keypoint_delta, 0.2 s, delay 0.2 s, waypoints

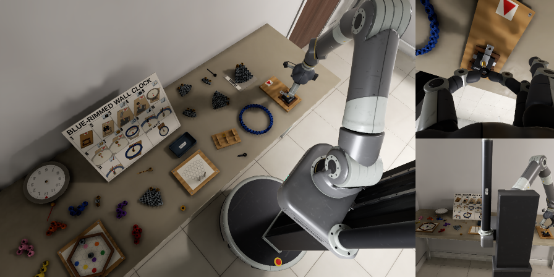R 515 966 756, 0 100 0, 48 0 88, 15, tips 0 -21 158, 30 100 174, 0 17 160, -30 100 174. Base. Camera 1049, 7 90 43, 100 -8 0

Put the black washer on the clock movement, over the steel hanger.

R500523499507500513494499487t500502499i500500500m500496497r500500500 B500500499
